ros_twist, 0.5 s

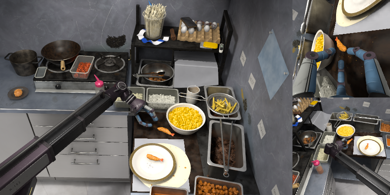R 678 537 49, 74 -44 -51, -43 26 -86, 35, tips 0 -26 147, 22 13 147, -22 13 146. Camera 620 -481 1104, 1 75 -66, 100 1 3

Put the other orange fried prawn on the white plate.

twist: {linear: {x: 0.015, y: -0.010, z: -0.005}, angular: {x: 0.02, y: 0.02, z: 0.03}}
gripper: {position: 0.036}
thumb: {thumb_x: 0.000, thumb_y: 0.000, thumb_z: 0.000}
index: {index_x: 0.000, index_y: 0.000, index_z: 0.000}
middle: {middle_x: 0.000, middle_y: 0.000, middle_z: 0.000}
